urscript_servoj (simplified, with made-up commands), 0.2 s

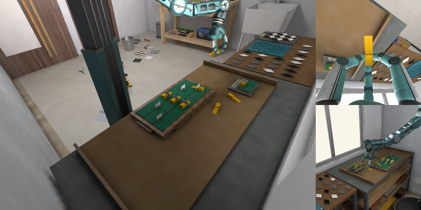R joints -28 49 42 -21 -110 -30, 580 224 154, 25 11 -96, 50 83 23, 17, tips 0 -16 152, 17 10 153, -14 8 152. Torso joints 785. Base. Camera 521 -842 563, -26 72 -64, 96 28 -7
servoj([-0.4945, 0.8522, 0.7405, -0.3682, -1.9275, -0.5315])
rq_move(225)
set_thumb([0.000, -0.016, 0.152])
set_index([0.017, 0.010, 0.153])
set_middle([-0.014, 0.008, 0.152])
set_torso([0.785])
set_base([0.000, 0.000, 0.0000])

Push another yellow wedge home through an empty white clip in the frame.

servoj([-0.3972, 0.8602, 0.7343, -0.2292, -1.9298, -0.3079])
rq_move(250)
set_thumb([0.000, -0.006, 0.148])
set_index([0.002, 0.000, 0.145])
set_middle([-0.002, 0.002, 0.146])
set_base([0.000, 0.000, -0.0001])
